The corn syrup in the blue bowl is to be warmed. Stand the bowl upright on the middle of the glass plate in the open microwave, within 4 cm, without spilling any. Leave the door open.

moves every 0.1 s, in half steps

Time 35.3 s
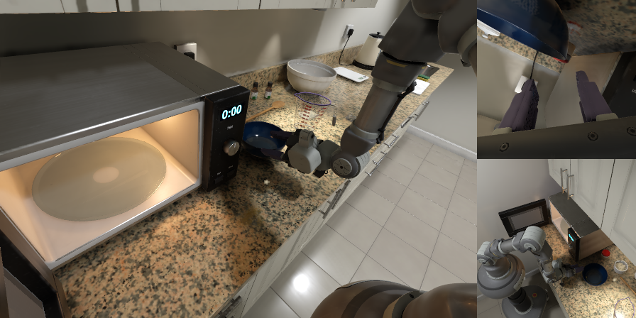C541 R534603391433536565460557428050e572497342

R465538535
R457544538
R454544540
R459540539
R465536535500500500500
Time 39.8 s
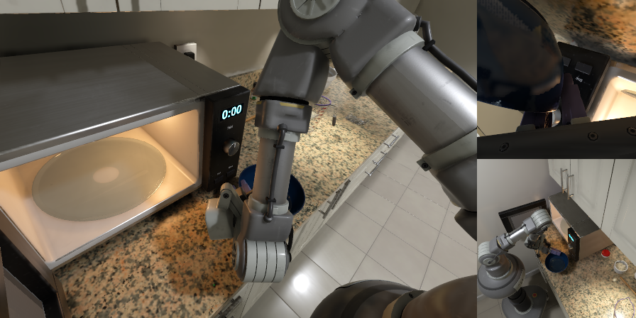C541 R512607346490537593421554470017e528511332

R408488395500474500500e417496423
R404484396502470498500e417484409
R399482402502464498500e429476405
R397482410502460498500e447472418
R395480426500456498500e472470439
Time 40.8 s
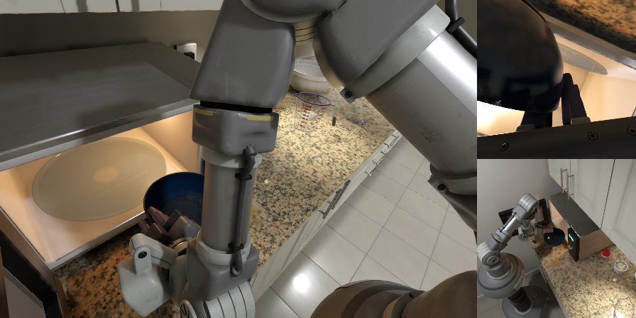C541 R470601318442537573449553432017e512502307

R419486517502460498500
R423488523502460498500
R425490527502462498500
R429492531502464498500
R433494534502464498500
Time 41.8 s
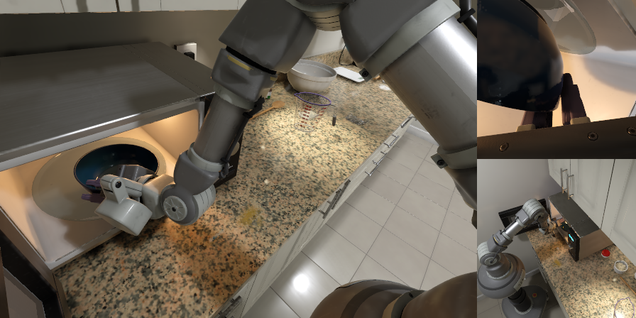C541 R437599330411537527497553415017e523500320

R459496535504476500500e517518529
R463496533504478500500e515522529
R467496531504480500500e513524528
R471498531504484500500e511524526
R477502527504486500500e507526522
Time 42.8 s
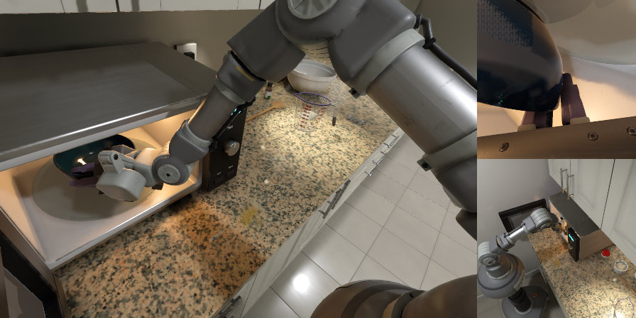C541 R425602339408537507516554417016e527510331

R500508502e496510502
Re496506500
R502500500
hold
hold
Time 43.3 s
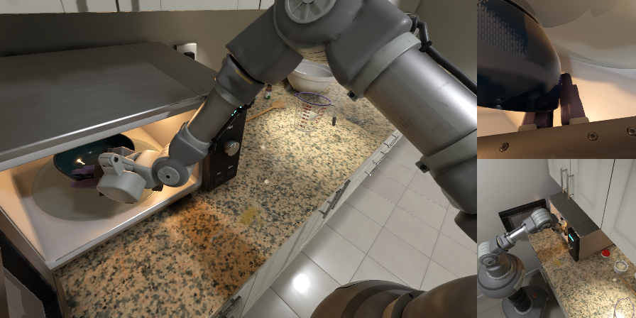C541 R425603339408537507516554417015e527511331

R500500502500500502535
hold
hold
hold
hold
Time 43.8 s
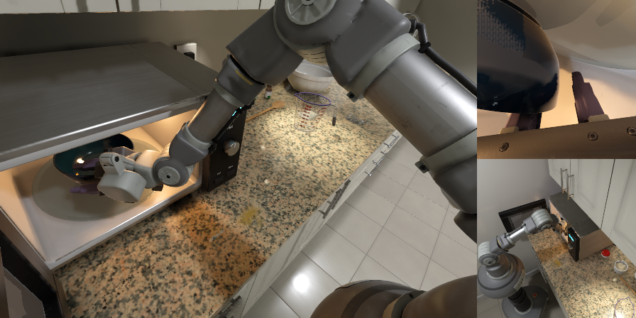C541 R425603340407537507515554417049e527512331

hold
R502498498
R512492492
R524486489
R539474481500502500500
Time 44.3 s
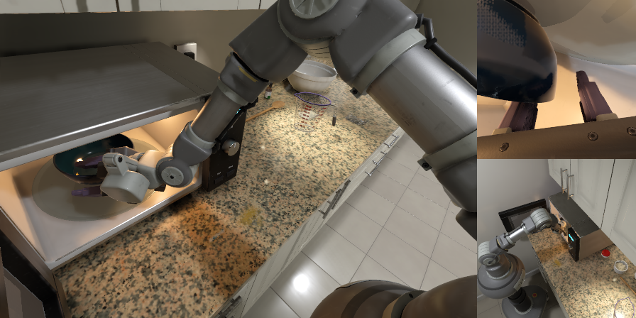C541 R428602338407537507515554417050e528510331

R547468476
R555462468500502500500
R562466458
R566474446
R570482435
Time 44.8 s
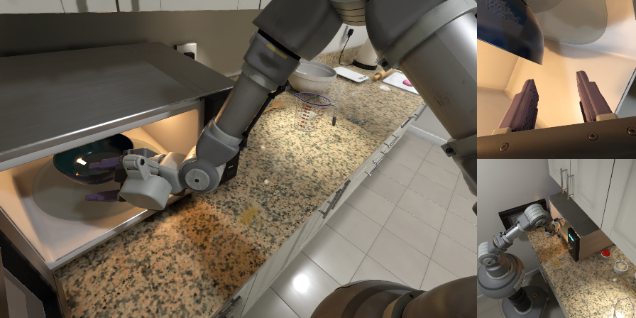C541 R439595331407537508514554417050e533499328

R573490431
R571494431
R560496438
R546498452
R527500469500500500500
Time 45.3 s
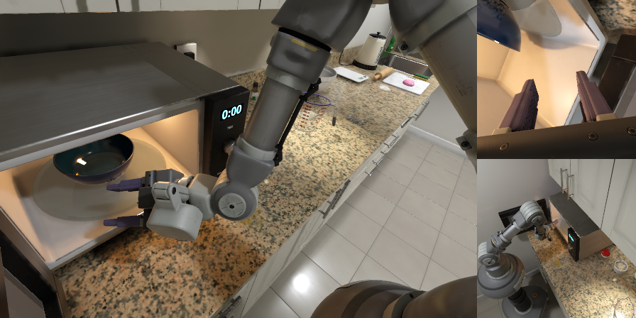C541 R455594316407537508514554417050e535493324

hold
hold
hold
R500498500
hold
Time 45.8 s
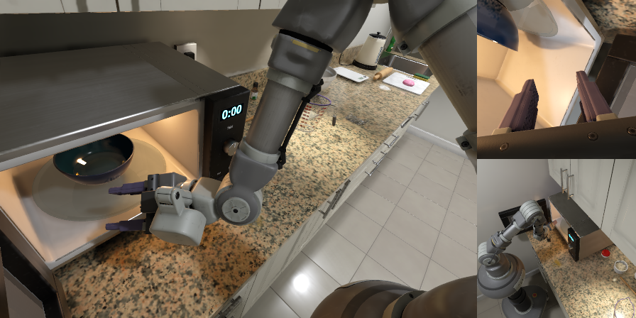C541 R455594315407537509514554417050e535493324

hold
hold
hold
hold
hold
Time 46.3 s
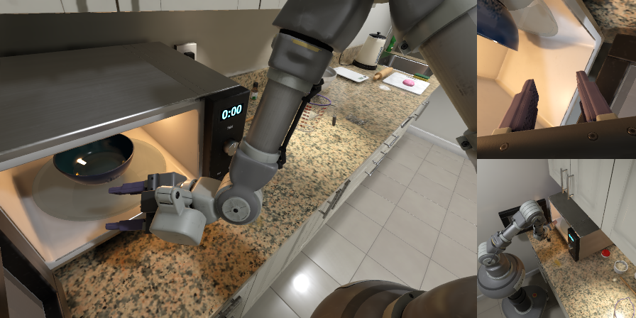C541 R455594315407537509514554417050e535492324

done
